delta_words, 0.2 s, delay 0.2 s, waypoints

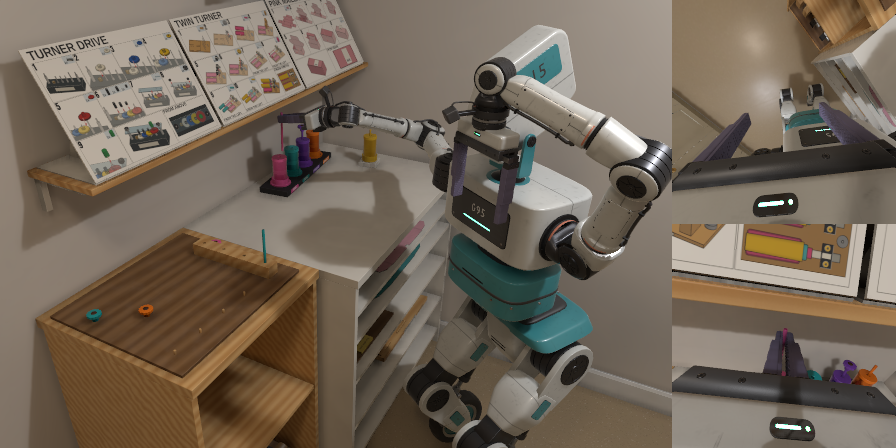R -173 607 1837, -83 21 52, 53 0 85, 6. L 292 524 1051, 0 100 0, -45 0 89, 128. Base. Camera 876, 0 48 88, 100 0 0

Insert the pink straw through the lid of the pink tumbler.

R left 8 down 6 away 18 cw 2 tipright 1 close 6 L down 1 tipaway 0 B499500500
